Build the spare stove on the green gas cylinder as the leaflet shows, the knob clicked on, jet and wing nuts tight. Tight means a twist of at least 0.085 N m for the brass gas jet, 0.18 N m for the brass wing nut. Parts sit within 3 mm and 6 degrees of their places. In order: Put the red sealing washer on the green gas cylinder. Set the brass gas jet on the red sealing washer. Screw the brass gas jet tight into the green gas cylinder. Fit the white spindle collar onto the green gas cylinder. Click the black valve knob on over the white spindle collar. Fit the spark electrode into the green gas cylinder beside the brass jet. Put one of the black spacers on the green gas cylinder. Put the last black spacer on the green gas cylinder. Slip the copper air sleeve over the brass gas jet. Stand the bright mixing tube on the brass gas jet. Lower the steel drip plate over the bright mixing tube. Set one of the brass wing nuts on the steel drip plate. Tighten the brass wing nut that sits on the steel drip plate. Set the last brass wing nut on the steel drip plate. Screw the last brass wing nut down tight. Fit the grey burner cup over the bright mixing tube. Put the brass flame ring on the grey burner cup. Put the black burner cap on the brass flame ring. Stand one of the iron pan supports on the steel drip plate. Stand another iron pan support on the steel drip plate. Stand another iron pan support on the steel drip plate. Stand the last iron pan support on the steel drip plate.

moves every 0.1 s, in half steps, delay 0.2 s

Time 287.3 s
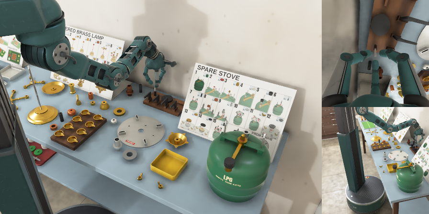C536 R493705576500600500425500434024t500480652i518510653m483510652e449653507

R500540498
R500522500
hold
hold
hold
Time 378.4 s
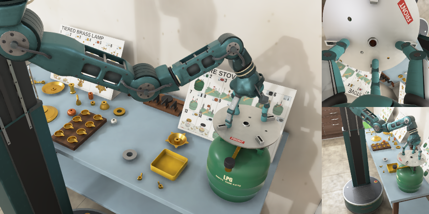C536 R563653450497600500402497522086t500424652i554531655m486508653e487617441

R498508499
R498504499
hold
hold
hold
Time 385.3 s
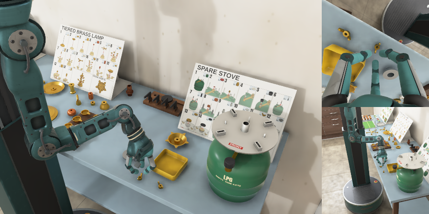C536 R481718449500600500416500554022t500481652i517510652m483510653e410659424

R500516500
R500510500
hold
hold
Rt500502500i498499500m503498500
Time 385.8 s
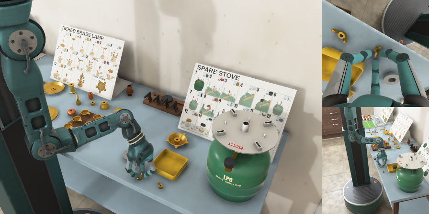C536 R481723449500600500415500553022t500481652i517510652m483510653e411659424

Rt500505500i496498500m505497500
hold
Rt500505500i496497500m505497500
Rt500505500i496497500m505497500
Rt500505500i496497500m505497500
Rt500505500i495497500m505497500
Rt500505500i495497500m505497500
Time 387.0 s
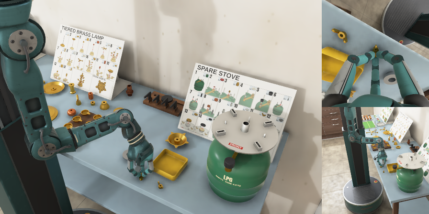C536 R481723449500600500415500553002t500490653i509505653m494504653e411659424

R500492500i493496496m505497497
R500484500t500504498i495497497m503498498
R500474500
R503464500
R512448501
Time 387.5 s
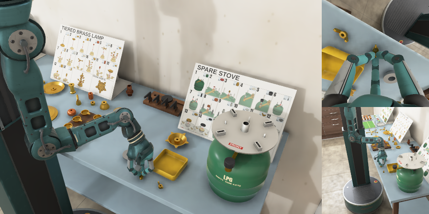C536 R482721449500600500415500553000t500491652i509505652m494503652e410659424

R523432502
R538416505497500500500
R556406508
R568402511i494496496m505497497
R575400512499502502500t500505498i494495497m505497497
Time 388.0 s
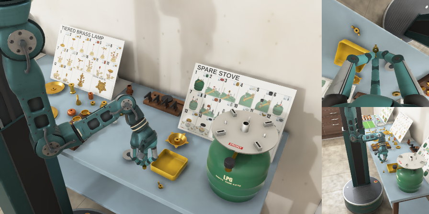C536 R486705450500600499415501553001t500491652i509505652m494503652e415659427

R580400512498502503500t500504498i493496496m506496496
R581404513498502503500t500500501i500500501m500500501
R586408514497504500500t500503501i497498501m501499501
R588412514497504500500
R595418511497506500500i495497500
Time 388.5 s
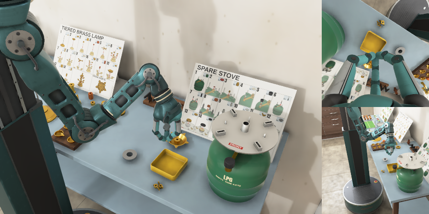C536 R507678453499600498416500554000t500492652i508505652m494503652e441654439

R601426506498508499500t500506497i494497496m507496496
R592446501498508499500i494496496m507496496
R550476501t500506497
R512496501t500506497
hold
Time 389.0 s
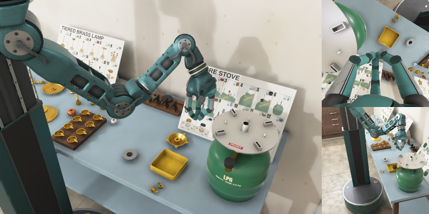C536 R533657455498600496420501559000t500492653i507504653m494504653e468636448

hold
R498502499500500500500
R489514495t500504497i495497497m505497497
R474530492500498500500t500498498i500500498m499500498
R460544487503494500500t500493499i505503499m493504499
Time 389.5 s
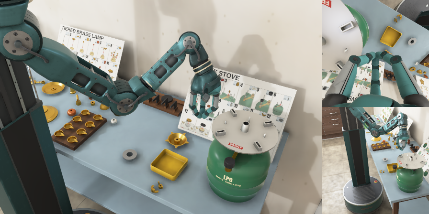C536 R534657455498600496420501560000t500493653i507504653m494504653e469635448

R448556483503492500500t500492500i507504500m492505500
R442568478500488500500
R439580476500482500500t500497500
R440588474503478500500i501501500m499500500
R442590474503474500500
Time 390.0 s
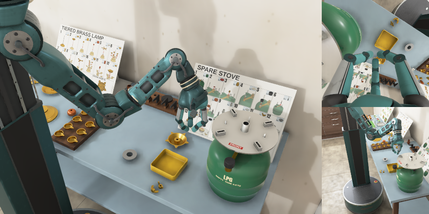C536 R523670451499600497416501555013t500485653i513507653m487508653e456646443

R445592474503470500500
R448592473503466500500
R454586475503468500500
R459580478503470500500
R464568482501474498500
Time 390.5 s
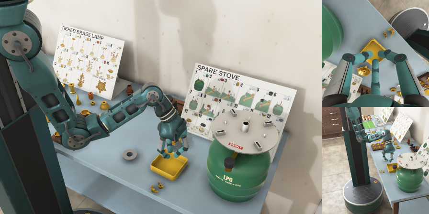C536 R507695444499600498405500531016t500484652i514508653m486508653e431657432

R469556485501478498500
R475544487501482498500
R481534492500486500500
R491518496500492500500
R497506498
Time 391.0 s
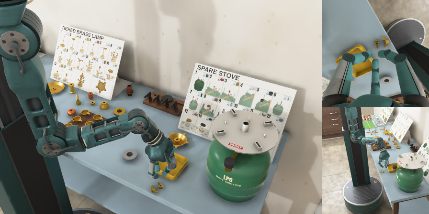C536 R498712439500600500400500508016t500484652i514508653m486508653e416659427

hold
hold
hold
R502508501500494500500
R504518501500488500500
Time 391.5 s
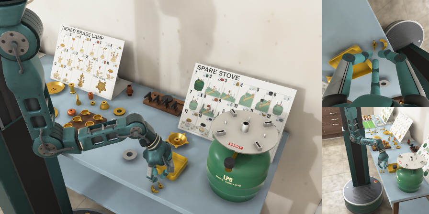C536 R497715439500600500400500504016t500484652i514508653m486508653e414659426

R504526501
R502530501
R500528500
R498522499
hold
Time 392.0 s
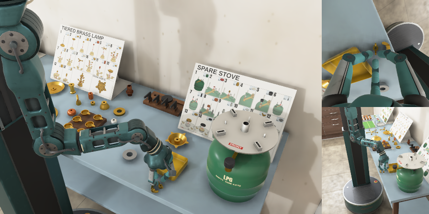C536 R497721439500600500400500499016t500484652i514508653m486508653e415659427

hold
R500500500500498500500
hold
hold
Rt500502500i497498500m503498500
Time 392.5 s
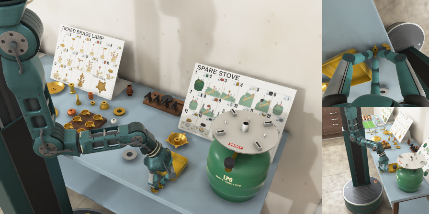C536 R497723439500600500400500498016t500484652i514508653m486508653e415659427

Rt500505500i495497500m505497500
hold
Rt500505500i495497499m505497499
Rt500505500i495497499m505497499
Rt500501500i499500500m505497500
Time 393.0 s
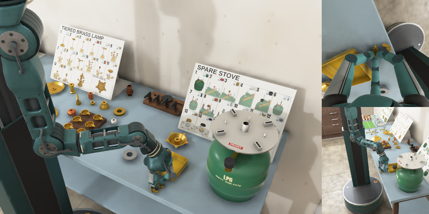C536 R497723439500600500400500498006t500488652i510506653m490506653e415659427

Rt500499500
Rt500504498i495497497m503498498
Rt500508497i491495495m506497495
Rt500507497i493495496m504498496
hold
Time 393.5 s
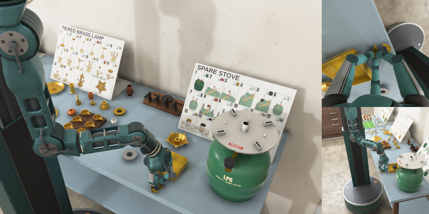C536 R497723439500600500400500498001t500490653i509505653m494503653e415659427

R500494500i493496496
R500484500
R503476500500504500500i493495496
R506470502500506500500
R515456503500508500500
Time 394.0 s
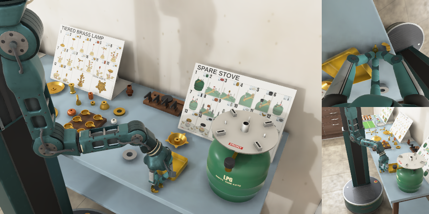C536 R497720439500600500400500498000t500491652i508505652m494503651e415659427

R523440506499512502500
R532424510499514502500i493495496m504498498
R541412512499516502500t500506497i492494495m505497497
R546402515499518502500t500507497i491494495
R548394519499520502500i491494495m506497497
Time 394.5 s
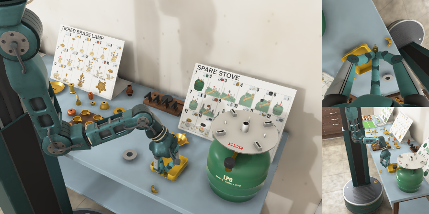C536 R503705440500600499400500509000t500491652i508505652m494503651e421659428

R549392520497522500500i491494495
R552394520497524500500i491494495
R557398523499524502500i491494495
R561400524500526500500i491493495
R570408525500530497500i492493495
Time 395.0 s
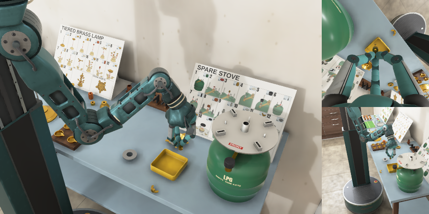C536 R517676446500600498404500529000t500491653i508505653m495503651e443654435

R580420525498532496500i492493494
R588440521498530496500i492493494
R589460516498528496500i492493494
R582478512498526499500i492493495
R573490508499522502500i492493495
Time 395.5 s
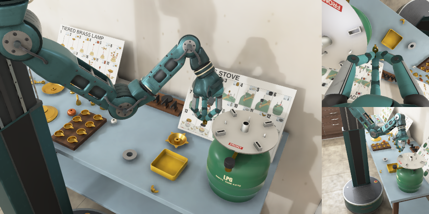C536 R538655452501600497416502555000t500491653i508504652m495503651e469637445

R560500506498518503500i492493495
R544504504498514503500t501507496i492493495
R523504502499508502500i492493495
R507500500i492493495m505498498
Ri492493495
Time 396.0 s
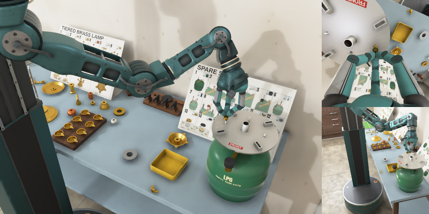C536 R554653454497600496428501569000t500491652i508505652m495503651e483619449

Ri492493495
Ri492493494
Ri492493495
Ri492493495
Ri492493495
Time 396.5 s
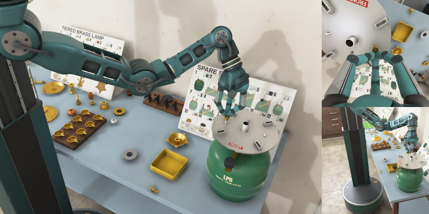C536 R554653454497600495428501569000t500491652i508505652m495503652e484618449

Ri492492494
R498504499502500497500i492492494
R497508498506500495500i492492494m504498497
R498514499t501507496i492492495
R500516500t501507496i492492495
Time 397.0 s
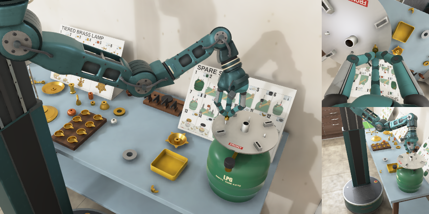C536 R554654454499600497428502569000t500491652i508504652m495503652e484619449

R500512500t501507497i492492495
Rt501507497i492492495m504498498
Rt501507497i492492495
R498500499t501507496i492492494
Rt501507496i492492494
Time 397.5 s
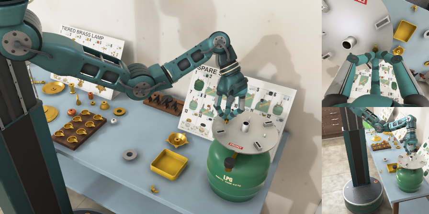C536 R554656454500600498428501569000t500491652i508504653m494503651e482621448

R500504500t501508496i492492494
R500508500t501507497i492492495
Rt501507497i492492495
Rt501507497i492492495
Rt501508496i492492494
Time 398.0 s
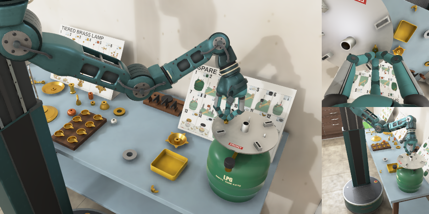C536 R554657454500600498428501569000t500491652i508504652m494503652e482621448

Rt501508496i492492494
Rt501506497i494494496m503499499
Rt500502499i498498499m501499500
Rt500499500i501500500m499500500
Rt500498500i501501500m499501500
Rt500498500i502501500m498501500
Rt500498500i502501500m498501500
Rt500494500i505503500m494503500
Rt500488500i510506500m489506500
Rt500485500i513508500m485508501
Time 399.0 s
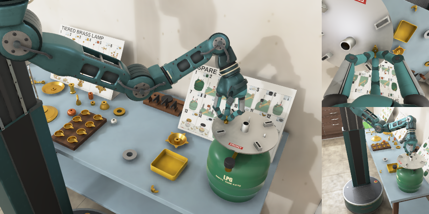C536 R554658454500600498428501569006t500487653i510506653m492505652e482621448

Ri511506500m487507501
Ri507504500
Rm496502500
hold
hold
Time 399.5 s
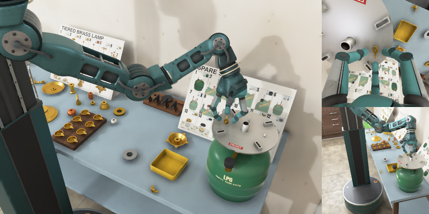C536 R554658454500600498428501569038t500472653i524514652m476514653e482621448

R500498500
R500484500
R500472500
R498470499
R496476495500496500500
R491486489501484498500
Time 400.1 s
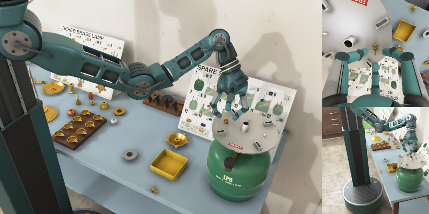C536 R554654454500600498428501569040t500472653i524514652m476514653e483620448

R486496482502472501500
R484500481502466501500
R486502482502468501500
R489512487502480501500
R496520495
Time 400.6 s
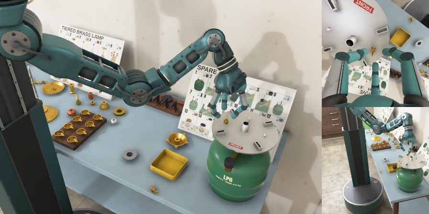C536 R551651450500600499415501552040t500472653i524514652m476514653e481624445

R500524500
R497524500500500500500
R483514496
R470504494
R466500503
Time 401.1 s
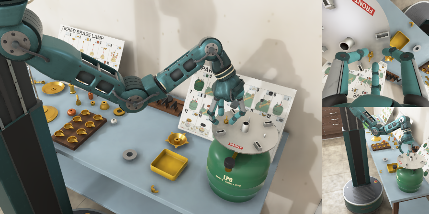C536 R550656449500600500412500547040t500472653i524514652m476514653e478629443

R470500515
R480500528t500503499
R490498532
R500486510t500504499
R513472489t500504499
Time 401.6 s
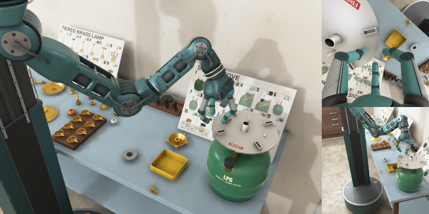C536 R543657452500600500412500547041t500469653i524514652m476514653e473633444

R531474495
R541490514t500499500
R535506523t500499500
R521516519
R510520507
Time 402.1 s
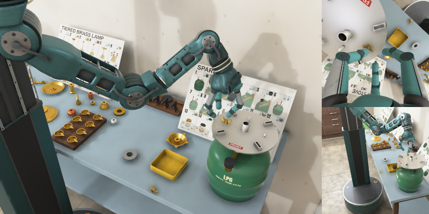C536 R549652454500600500412500547039t500472652i524514652m476514653e478628445

R504518491
R496512470
R490504459
R471500468
R454500485
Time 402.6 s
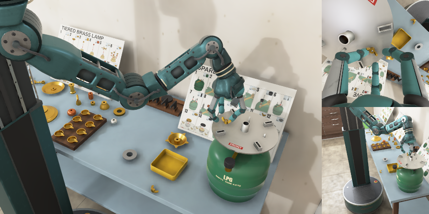C536 R551657452500600500412500547039t500472652i524514652m476514653e478627445

R458500517
R475496536
R492484519
R509474494t500504499
R531476498
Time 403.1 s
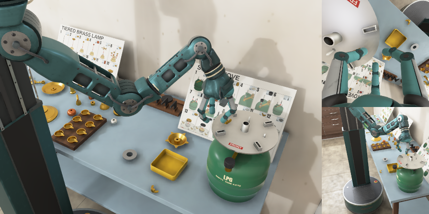C536 R543656453500600500412500547041t500469653i524514652m476514653e473633444

R543490516t500501500
R535504523t500499500
R520516517
R508520506
R503518492
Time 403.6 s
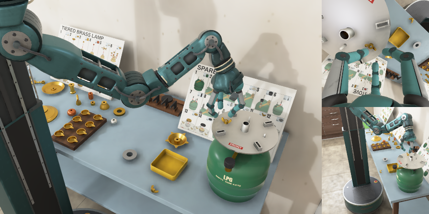C536 R550654455499600500412500547039t500472652i524514652m476514653e479626446

R498512472
R490504459
R471500468
R456500486
R460500516
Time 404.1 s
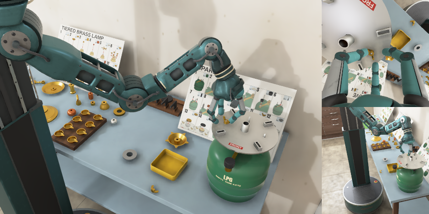C536 R550657450500600500412500547040t500471652i524514652m476514653e478629444

R473498535t500503500
R492486519
R506474492t500505499
R509478484t500504499
Rt500501500
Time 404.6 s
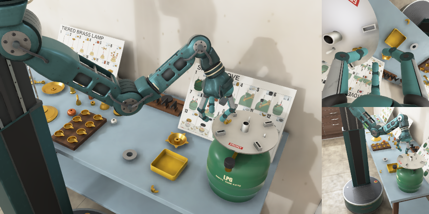C536 R543655452500600500412500547040t500471653i524514652m476514653e474633445

Rt500499500
hold
R502500504
R522496513
R540496523
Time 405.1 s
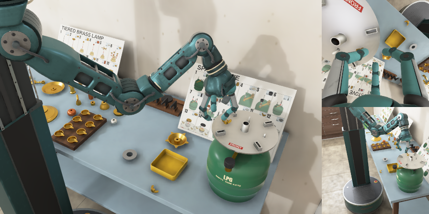C536 R544653451500600500412500547040t500472652i524514652m476514653e475631444

R537504524
R522516518
R509520504
R501518491
R495512472
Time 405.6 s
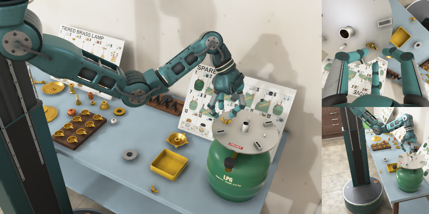C536 R551655456499600500412500547040t500472652i524514652m476514653e479626446

R489504460
R473502466
R457500484
R460500516
R472496536
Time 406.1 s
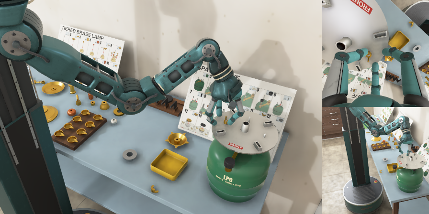C536 R548657449500600500412500547041t500470653i524514652m476514653e476630443

R492484519t500504499
R509474494
R531476498t500503499
R543490516t500501500
R535504523t500499500
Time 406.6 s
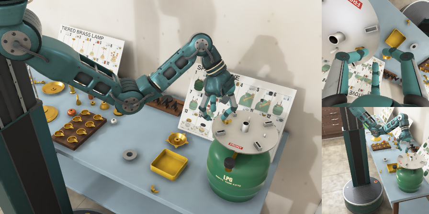C536 R545653452500600500412500547039t500472652i524514652m476514653e475632444

R519516518
R508520506
R504518491
R499512470
R490504459
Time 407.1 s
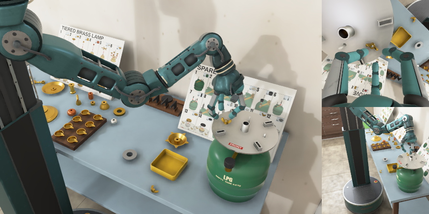C536 R551656455500600500412500547040t500472652i524514652m476514653e479626446

R471500468
R456500486
R458500517t500501500
R472498536
R492486519t500504500
